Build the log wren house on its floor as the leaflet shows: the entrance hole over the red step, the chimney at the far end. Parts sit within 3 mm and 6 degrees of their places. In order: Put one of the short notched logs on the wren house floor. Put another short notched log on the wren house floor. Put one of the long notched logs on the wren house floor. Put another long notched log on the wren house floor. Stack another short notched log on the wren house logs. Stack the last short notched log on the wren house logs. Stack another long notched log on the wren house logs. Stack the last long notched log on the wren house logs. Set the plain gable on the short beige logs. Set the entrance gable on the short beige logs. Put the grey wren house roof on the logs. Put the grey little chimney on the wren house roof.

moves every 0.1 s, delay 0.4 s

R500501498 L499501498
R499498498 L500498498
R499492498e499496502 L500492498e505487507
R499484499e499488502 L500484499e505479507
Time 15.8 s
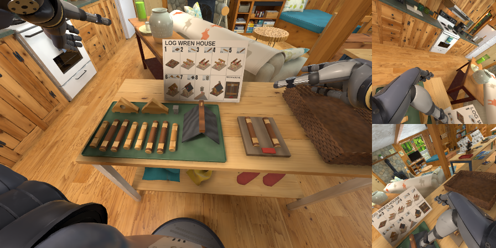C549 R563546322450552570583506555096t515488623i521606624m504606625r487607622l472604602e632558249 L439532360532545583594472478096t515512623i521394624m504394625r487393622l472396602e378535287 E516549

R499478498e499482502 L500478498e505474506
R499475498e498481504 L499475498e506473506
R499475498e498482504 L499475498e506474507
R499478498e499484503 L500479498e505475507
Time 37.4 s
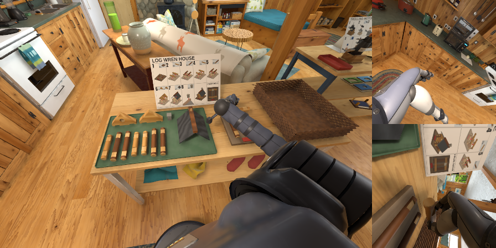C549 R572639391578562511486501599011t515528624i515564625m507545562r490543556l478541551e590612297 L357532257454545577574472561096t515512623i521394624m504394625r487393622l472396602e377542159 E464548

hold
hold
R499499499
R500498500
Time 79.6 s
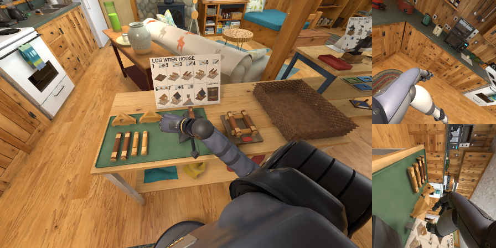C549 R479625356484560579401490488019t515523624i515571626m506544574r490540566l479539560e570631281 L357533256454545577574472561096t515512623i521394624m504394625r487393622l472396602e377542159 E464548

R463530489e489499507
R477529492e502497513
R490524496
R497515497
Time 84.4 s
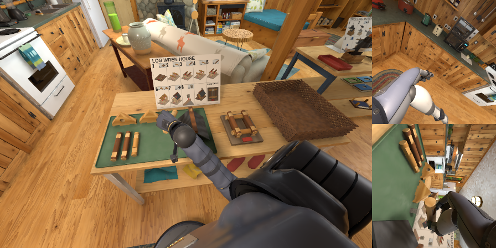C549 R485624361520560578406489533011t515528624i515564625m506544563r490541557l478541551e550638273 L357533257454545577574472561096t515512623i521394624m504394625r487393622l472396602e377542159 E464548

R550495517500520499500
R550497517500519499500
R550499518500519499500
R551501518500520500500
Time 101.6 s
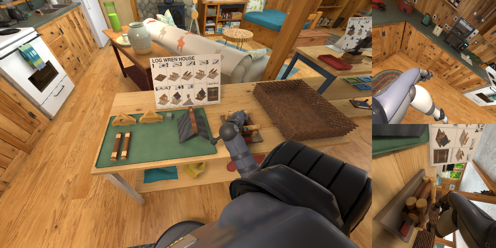C549 R573636363580557516485493599019t515523624i515570625m507544568r490540560l478540554e570634259 L357533257454545577574472561096t515512623i521394624m504394625r487393622l472396602e377542159 E464548

R444493490497484496500r500500502
R444495490496483497500r500500502e487501524
R444498490496483497500e487500523
R444500490497483498500
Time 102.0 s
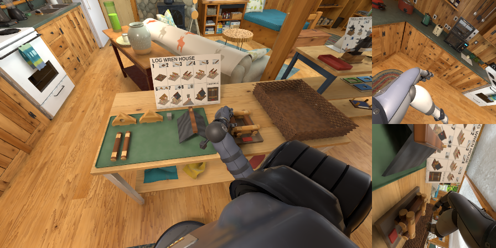C549 R553626361579552531464499593019t515523624i515571625m506543573r490540563l479539558e566635265 L357533256454545577574472561096t515512623i521394624m504394625r487393622l472396602e377542159 E464548

R443501490497483499500
R443501490497483500500
R444502490497484501500
R445504490497484501500e486498519
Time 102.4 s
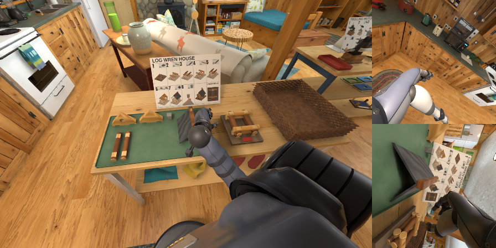C549 R529623358572551547443506582019t515523624i515571625m506543574r490540566l479539560e559637271 L357533257454545577574472561096t515512623i521394624m504394625r487393622l472396602e377542159 E464548

R445505491497483502500e495494528
R445506491497483502500e496493528
R446507491498483503500e492495520
R446508491498483504500e494494522
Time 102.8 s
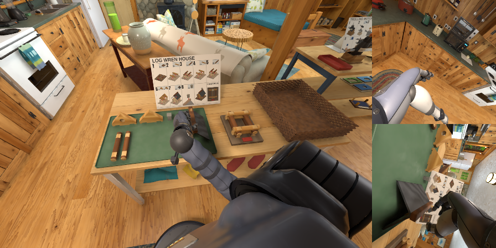C549 R504623355559553561425509565019t515523624i515571625m506543574r490540566l479539560e549638275 L357533257454545577574472561096t515512623i521394624m504394625r487393622l472396602e377542159 E464548

R446510490498483504500e498492528
R447511491499484504500e497492524
R447512491499484505500
R447513491499483506500e498492519
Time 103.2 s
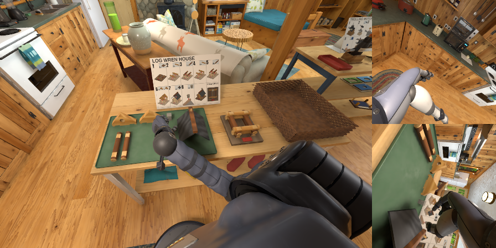C549 R480625352541556572411509544019t515523624i515571625m506543574r490540566l479539560e542636282 L357533257454545577574472561096t515512623i521394624m504394625r487393622l472396602e377542159 E464548

R448516491500483506500e502490526
R450518493500484507500e502490524
R453521494501484507500
R458523494501486507500
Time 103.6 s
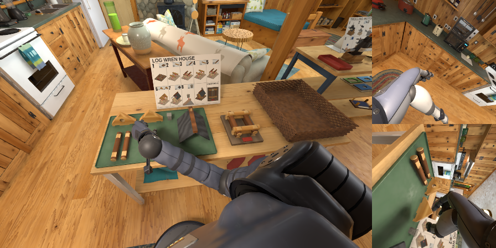C549 R457629350520559578403504522019t515523624i515571625m506543574r490540566l479539560e536634288 L357532257454545577574472561096t515512623i521394624m504394625r487393622l472396602e377542159 E464548

R471524495501490506500e506494515
R483521496501494504500e511492520
R493513498e512493518
R498506498
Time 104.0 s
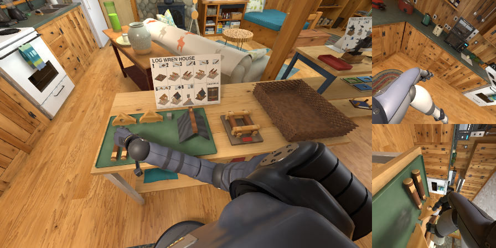C549 R434636347496559581400495498019t515523624i515571625m506543574r490540566l479539560e532632293 L357533257454545577574472561096t515512623i521394624m504394625r487393622l472396602e377542159 E464548

hold
hold
R500507498
R500514498499499500500
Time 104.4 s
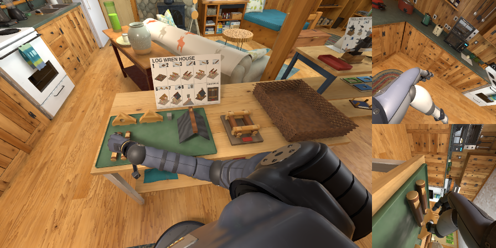C549 R425643346485557581401490489019t515523624i515571625m506543574r490540566l479539560e531631296 L357533257454545577574472561096t515512623i521394624m504394625r487393622l472396602e377542159 E464548

R501518498
R501517498
R500515497
R499513498
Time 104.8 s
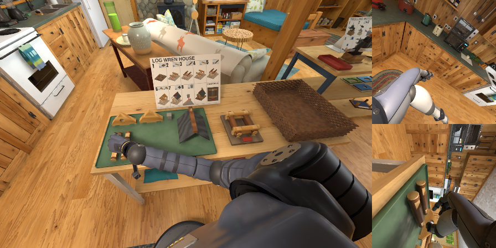C549 R425644346485557580401490488019t515523624i515571625m506543574r490540566l479539560e531631295 L357533257454545577574472561096t515512623i521394624m504394625r487393622l472396602e377542159 E464548

R499509498
R499507498
hold
hold
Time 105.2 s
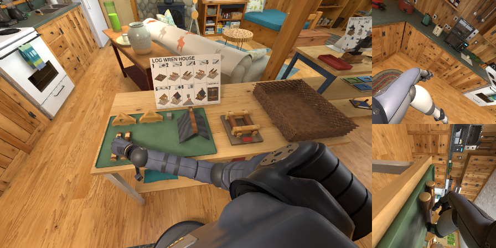C549 R425651346484558580401489488019t515523624i515571625m506543574r490540566l479539560e532632293 L357532257454545577574472561096t515512623i521394624m504394625r487393622l472396602e377542159 E464548

hold
Rt500505500i500495500
hold
Ri500495500
